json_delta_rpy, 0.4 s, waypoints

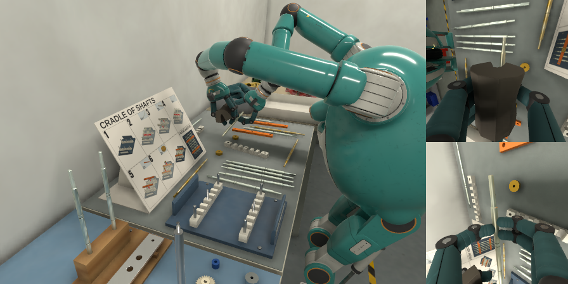R 483 -101 124, 61 3 -79, -80 1 -61, 2, tips 0 -12 129, 12 8 130, -12 8 130. L 485 19 161, -40 1 -92, 92 0 -40, 13, tips 0 17 146, 12 -14 147, -12 -13 147. Base. Camera 164 975 554, 33 -84 -43, -93 -38 1

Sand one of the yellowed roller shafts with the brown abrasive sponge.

{"right": {"position": {"x": -0.2, "y": 0.5, "z": 0.4}, "rotation": {"roll": 0.2, "pitch": 0.1, "yaw": 0.1}, "grip": 0.00, "thumb": {"thumb_x": 0.0, "thumb_y": 16.1, "thumb_z": -12.2}, "index": {"index_x": 0.0, "index_y": -12.9, "index_z": -7.5}, "middle": {"middle_x": 0.0, "middle_y": -16.7, "middle_z": -12.9}}, "left": {"position": {"x": -0.5, "y": -6.2, "z": -1.3}, "rotation": {"roll": -0.2, "pitch": -0.2, "yaw": 0.1}, "grip": 0.00, "thumb": {"thumb_x": 0.0, "thumb_y": -1.8, "thumb_z": -0.4}, "index": {"index_x": 0.0, "index_y": 1.7, "index_z": -1.0}, "middle": {"middle_x": 0.0, "middle_y": 0.9, "middle_z": -0.7}}}
